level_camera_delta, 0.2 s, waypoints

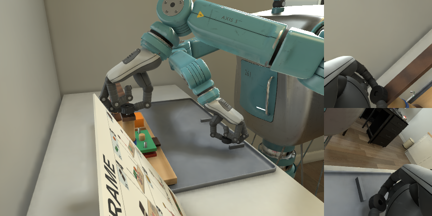R 187 351 605, -1 100 0, 84 0 -54, 13, tips 17 27 107, 17 66 108, 6 44 69. L -74 194 459, 0 100 -1, 96 0 28, 13, tips 16 -27 107, 17 -65 108, 7 -45 63. Base. Camera 384, 0 37 93, 100 1 0

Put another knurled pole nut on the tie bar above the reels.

R419455542500533500487t500506498i501492497m500500497 L500500500500500500487t500495497i501509496m500500500 B500500500
